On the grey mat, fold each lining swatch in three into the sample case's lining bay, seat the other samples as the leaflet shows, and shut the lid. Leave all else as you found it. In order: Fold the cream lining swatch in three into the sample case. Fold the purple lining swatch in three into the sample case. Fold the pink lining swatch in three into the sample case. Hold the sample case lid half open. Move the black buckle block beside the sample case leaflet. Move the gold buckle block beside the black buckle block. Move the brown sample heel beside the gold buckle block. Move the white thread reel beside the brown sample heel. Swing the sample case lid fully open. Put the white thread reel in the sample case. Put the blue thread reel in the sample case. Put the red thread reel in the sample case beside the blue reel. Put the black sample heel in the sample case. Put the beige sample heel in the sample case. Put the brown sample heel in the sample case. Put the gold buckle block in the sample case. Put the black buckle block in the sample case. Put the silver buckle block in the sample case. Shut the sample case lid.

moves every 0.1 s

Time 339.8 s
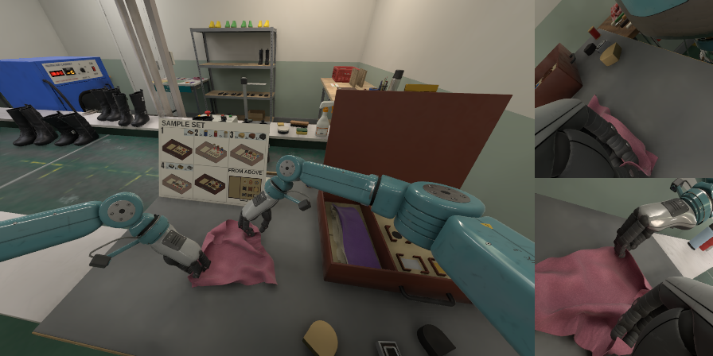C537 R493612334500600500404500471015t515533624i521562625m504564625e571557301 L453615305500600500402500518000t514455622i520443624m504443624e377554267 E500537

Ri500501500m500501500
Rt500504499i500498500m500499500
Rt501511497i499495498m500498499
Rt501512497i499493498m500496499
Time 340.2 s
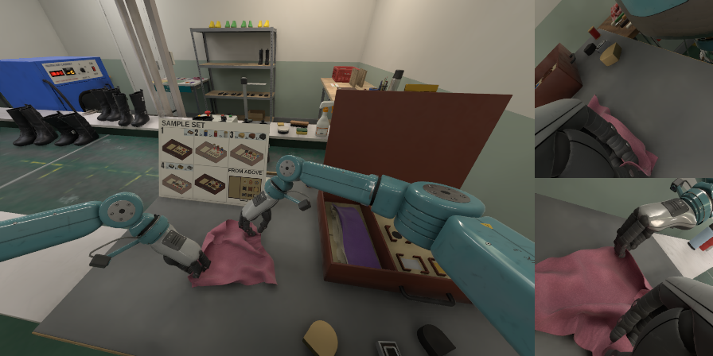C537 R493612334500600500404500471007t516539623i521559624m504562625e571557301 L453615305500600500402500518000t514455622i520443624m504443624e377554267 E500537

Ri500495498
Rt500505498i500496499m500498499
Rt500505498m500498499
hold
hold
Rt500506498
Ri500495498
hold
Rm500497500
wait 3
R501500501500499499500t500507498
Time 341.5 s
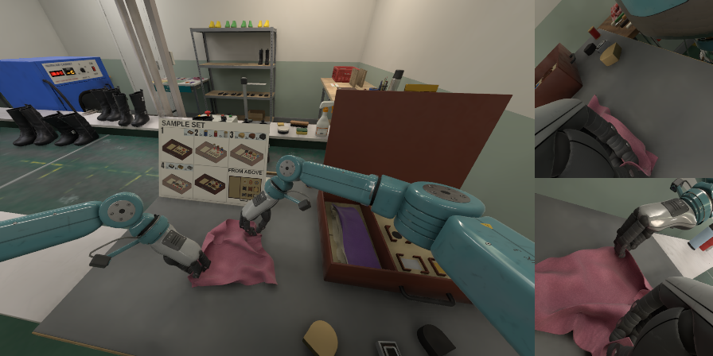C537 R493612334500600500404500471000t516543622i521556624m504559625e571557301 L453615305500600500402500518000t514455622i520443624m504443624e377554267 E500537

R502500502500498500500
R503500503500498500500
R505501504500498500500i500494498
R505500504500497500500m500497498
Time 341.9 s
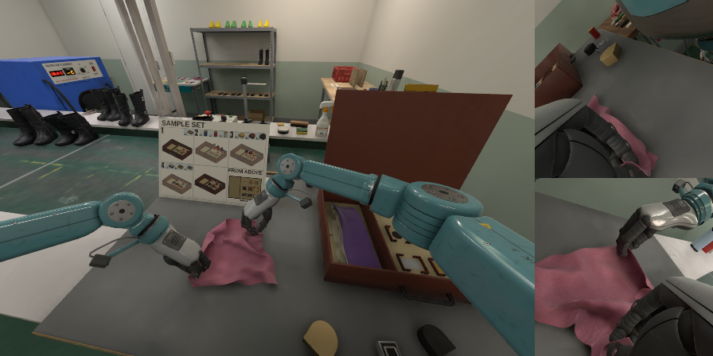C537 R494613336500600500405500469000t516543622i521557624m504559625e570558301 L453615305500600500402500518000t514455622i520443624m504443624e377554267 E500537

R504500504
R504500504500498500500
R504500504500497500500m500497499
R505500504
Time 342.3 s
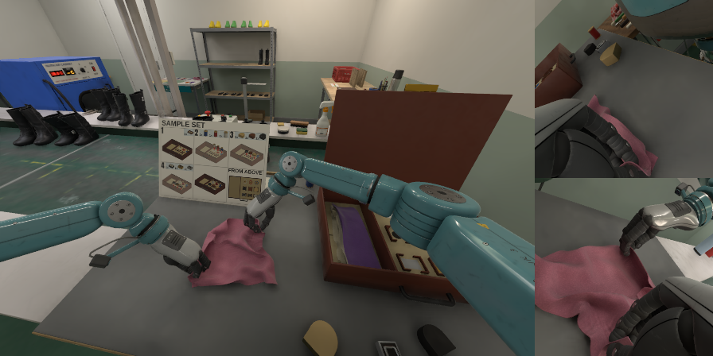C537 R496613337500600500406500465000t516543622i521556624m504559624e569558301 L453615305500600500402500518000t514455622i520443624m504443624e377554267 E500537

R505500504500498500500t500507497
R505500504500497500500
R504500503500497499500
R504501504500498499500
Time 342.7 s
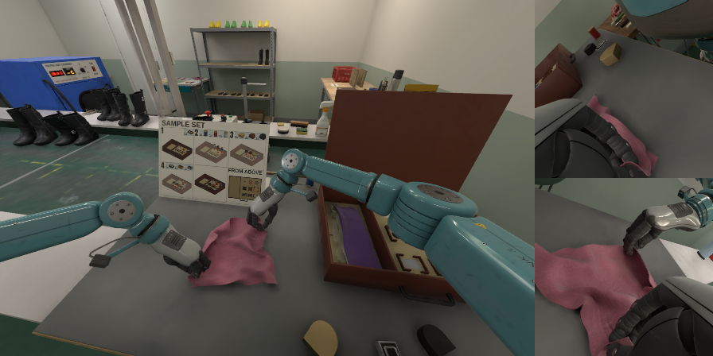C537 R498613339500600500408500461000t516543622i521556624m504559624e568558302 L453615305500600500402500518000t514455622i520443624m504443624e377554267 E500537

R504500504500498500500
R504500504500497500500
R504500503500497500500
R504501504500498500500
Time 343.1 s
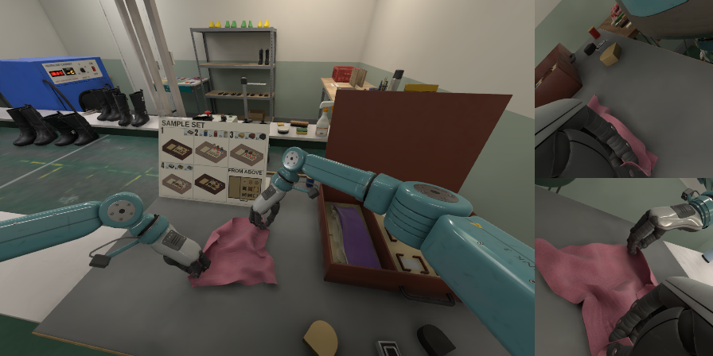C537 R500613340500600500409500458000t516543622i521556624m504559624e567558302 L453615305500600500402500518000t514455622i520443624m504443624e377554267 E500537

R505501504500497500500
R505501504500497500500
R504501504500497500500
R504501504500497500500
